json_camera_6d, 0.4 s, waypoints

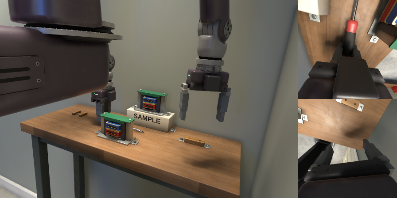R 143 45 541, -7 96 26, 100 5 8, 94. L -183 75 800, -7 96 26, -37 22 -90, 31. Base. Camera 323, 7 -96 -27
{"right": {"position": [0.143, 0.045, 0.541], "rotation": [-0.067, -0.264, 0.962, 0.995, 0.051, 0.084], "gripper": 0.094}, "left": {"position": [-0.183, 0.075, 0.800], "rotation": [0.925, 0.160, -0.344, -0.373, 0.215, -0.903], "gripper": 0.031}, "base": [0.000, 0.000, 0.000]}

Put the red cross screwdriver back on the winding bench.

{"right": {"position": [0.143, 0.045, 0.541], "rotation": [-0.068, -0.264, 0.962, 0.995, 0.050, 0.084], "gripper": 0.094}, "left": {"position": [-0.186, 0.087, 0.804], "rotation": [0.926, 0.170, -0.338, -0.370, 0.218, -0.903], "gripper": 0.001}, "base": [0.000, 0.000, 0.000]}
